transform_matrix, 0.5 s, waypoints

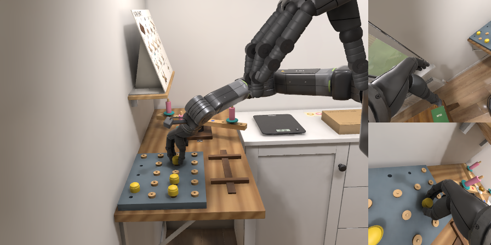R 604 -268 45, 5 4 -100, 64 -77 0, 25, tips 15 24 124, 24 64 126, 6 64 126, -10 40 66, -21 39 60. L 366 330 442, 0 0 -100, -100 0 0, 96, tips 15 12 123, 21 -106 124, 4 -106 125, -13 -107 122, -28 -104 102. Base. Camera 472 685 526, 10 -93 -34, -100 -8 -5
right matrix: 0.765 0.641 0.054 0.604 0.640 -0.767 0.044 -0.268 0.070 0.001 -0.998 0.045; gripper: 0.025; thumb: 0.015 0.024 0.124; index: 0.024 0.064 0.126; middle: 0.006 0.064 0.126; ring: -0.010 0.040 0.066; little: -0.021 0.039 0.060
left matrix: 0.001 -1.000 -0.001 0.366 -1.000 -0.001 0.001 0.330 -0.001 0.001 -1.000 0.442; gripper: 0.096; thumb: 0.015 0.012 0.123; index: 0.021 -0.106 0.124; middle: 0.004 -0.106 0.125; ring: -0.013 -0.107 0.122; little: -0.028 -0.104 0.102
base: 0.000 0.000 0.000

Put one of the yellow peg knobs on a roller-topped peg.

right matrix: 0.766 0.641 0.053 0.603 0.639 -0.768 0.045 -0.271 0.069 0.000 -0.998 0.063; gripper: 0.008; thumb: 0.016 0.039 0.121; index: 0.023 0.058 0.124; middle: 0.006 0.057 0.123; ring: -0.010 0.040 0.061; little: -0.021 0.040 0.055
left matrix: 0.001 -1.000 -0.002 0.366 -1.000 -0.001 0.000 0.330 0.000 0.002 -1.000 0.442
